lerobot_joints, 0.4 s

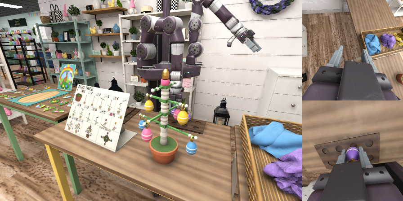R joints -33 12 73 95 72 -8 6, 282 -79 860, 11 -8 -99, -71 -70 -3, 38. L joints 48 -7 -3 143 -94 -18 78, 351 413 1224, 68 30 -67, 41 -91 1, 60. Torso joints 792. Base. Camera 1042 -483 1269, -88 29 -36, 32 95 -1
{"right_j1.pos": -32.6, "right_j2.pos": 11.9, "right_j3.pos": 72.5, "right_j4.pos": 94.8, "right_j5.pos": 71.7, "right_j6.pos": -7.6, "right_j7.pos": 6.2, "right_grip.pos": 41, "left_j1.pos": 48.2, "left_j2.pos": -6.6, "left_j3.pos": -3.3, "left_j4.pos": 143.2, "left_j5.pos": -94.5, "left_j6.pos": -18.0, "left_j7.pos": 78.3, "left_grip.pos": 63, "t1.pos": 791.9, "forward.pos": 0.0, "left.pos": 0.0, "turn_left.pos": 0.0}

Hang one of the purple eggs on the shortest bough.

{"right_j1.pos": -12.6, "right_j2.pos": 12.3, "right_j3.pos": 51.2, "right_j4.pos": 111.2, "right_j5.pos": 62.4, "right_j6.pos": 6.0, "right_j7.pos": -1.7, "right_grip.pos": 31, "left_j1.pos": 48.2, "left_j2.pos": -6.6, "left_j3.pos": -3.3, "left_j4.pos": 143.2, "left_j5.pos": -94.5, "left_j6.pos": -17.9, "left_j7.pos": 78.4, "left_grip.pos": 63, "t1.pos": 791.9, "forward.pos": -0.1, "left.pos": 0.0, "turn_left.pos": 0.0}
